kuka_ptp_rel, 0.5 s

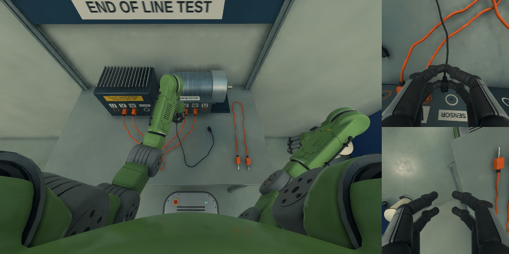R joints 49 -25 81 52 127 139 6, 340 -491 126, 0 0 -100, 30 95 0, 26, tips 18 -21 146, 18 21 146, -18 21 146, -18 -21 146. L joints -14 5 43 60 127 140 54, 532 79 90, -1 0 -100, -6 100 0, 0, tips 18 3 146, 18 -5 147, -18 -14 146, -18 11 146. Torso joints 796. Base. Head 0 61. Camera 99 -1 775, 49 0 -87, 0 -100 0

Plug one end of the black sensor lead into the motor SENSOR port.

R: PTP_REL {A1 0.04, A2 -0.05, A3 0.03, A4 0.03, A5 0.01, A6 0.00, A7 -0.04}
L: PTP_REL {A1 2.38, A2 1.16, A3 -1.79, A4 -0.95, A5 1.72, A6 -2.95, A7 -2.77}
